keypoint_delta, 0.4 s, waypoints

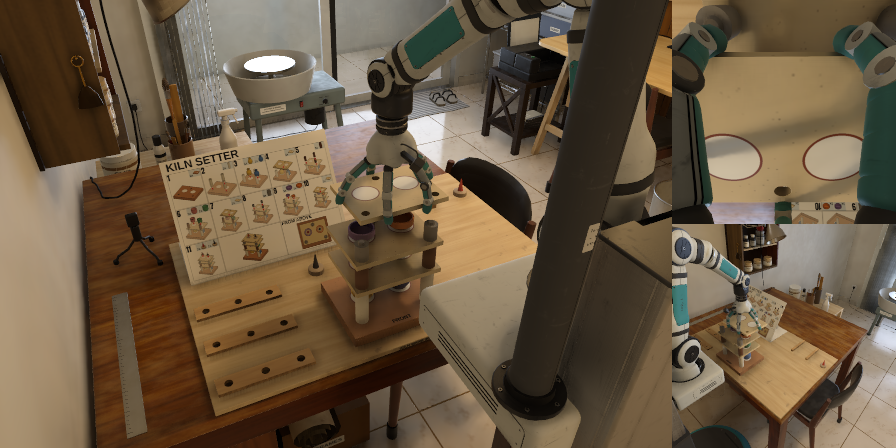R 94 579 924, 2 100 -3, -86 3 52, 158, tips 0 -75 149, 67 -26 149, 65 84 136, -61 82 138, -102 -36 134. Base. Camera 860, -2 57 82, 100 4 0

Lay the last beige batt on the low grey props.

R491513463499500499499500499t500515501i458523494m470466513r528464512l545520515 B500500500
